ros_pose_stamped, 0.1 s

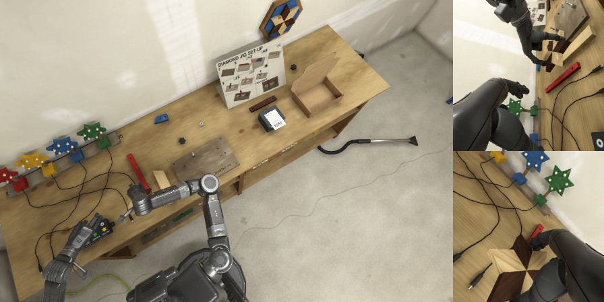R 546 -108 159, 3 0 -100, 100 0 3, 84, tips 14 -3 125, 23 95 126, 6 98 126, -10 43 56, -22 42 51. L 553 119 244, 58 -10 -81, -16 96 -23, 96, tips 15 12 123, 24 -105 124, 6 -106 125, -10 -40 66, -22 -39 60. Base. Camera 44 -277 1409, 29 -23 -93, -67 -74 -3
right_pose: {position: {x: 0.5456, y: -0.1083, z: 0.1591}, orientation: {x: 0.707, y: 0.707, z: 0.010, w: 0.010}}
right_gripper: {position: 0.0841}
right_thumb: {thumb_x: 0.0140, thumb_y: -0.0029, thumb_z: 0.1248}
right_index: {index_x: 0.0235, index_y: 0.0946, index_z: 0.1256}
right_middle: {middle_x: 0.0062, middle_y: 0.0978, middle_z: 0.1257}
right_ring: {ring_x: -0.0104, ring_y: 0.0430, ring_z: 0.0562}
right_little: {little_x: -0.0223, little_y: 0.0420, little_z: 0.0512}
left_pose: {position: {x: 0.5526, y: 0.1187, z: 0.2437}, orientation: {x: -0.113, y: 0.944, z: -0.089, w: 0.298}}
left_gripper: {position: 0.0960}
left_thumb: {thumb_x: 0.0151, thumb_y: 0.0123, thumb_z: 0.1230}
left_index: {index_x: 0.0239, index_y: -0.1054, index_z: 0.1243}
left_middle: {middle_x: 0.0060, middle_y: -0.1062, middle_z: 0.1253}
left_ring: {ring_x: -0.0100, ring_y: -0.0400, ring_z: 0.0661}
left_little: {little_x: -0.0216, little_y: -0.0390, little_z: 0.0599}
base: {forward: 0.0000, left: 0.0000, turn_left: 0.000}

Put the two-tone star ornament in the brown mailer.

right_pose: {position: {x: 0.5449, y: -0.1094, z: 0.1598}, orientation: {x: 0.707, y: 0.707, z: 0.011, w: 0.010}}
right_gripper: {position: 0.0692}
right_thumb: {thumb_x: 0.0141, thumb_y: 0.0172, thumb_z: 0.1261}
right_index: {index_x: 0.0241, index_y: 0.0829, index_z: 0.1266}
right_middle: {middle_x: 0.0047, middle_y: 0.0870, middle_z: 0.1257}
right_ring: {ring_x: -0.0107, ring_y: 0.0424, ring_z: 0.0559}
right_little: {little_x: -0.0220, little_y: 0.0420, little_z: 0.0512}
left_pose: {position: {x: 0.5517, y: 0.1175, z: 0.2444}, orientation: {x: -0.113, y: 0.944, z: -0.089, w: 0.298}}
left_thumb: {thumb_x: 0.0151, thumb_y: 0.0120, thumb_z: 0.1231}
left_index: {index_x: 0.0235, index_y: -0.1055, index_z: 0.1243}
left_middle: {middle_x: 0.0055, middle_y: -0.1062, middle_z: 0.1253}
left_ring: {ring_x: -0.0100, ring_y: -0.0399, ring_z: 0.0658}
left_little: {little_x: -0.0210, little_y: -0.0390, little_z: 0.0607}
base: {forward: -0.0025, left: -0.0339, turn_left: -0.006}
